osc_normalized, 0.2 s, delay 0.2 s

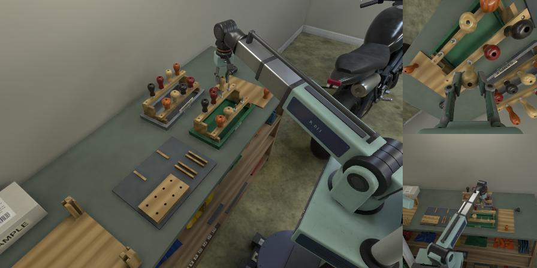R 685 -227 1071, 0 0 -100, 63 77 0, 34. Base. Camera 210 593 1732, 40 -55 -74, -81 -58 -1

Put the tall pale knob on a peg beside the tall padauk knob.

[-0.005, -0.003, -0.027, -0.004, -0.021, 0.000, 1.00, 0.000, 0.000, 0.000]
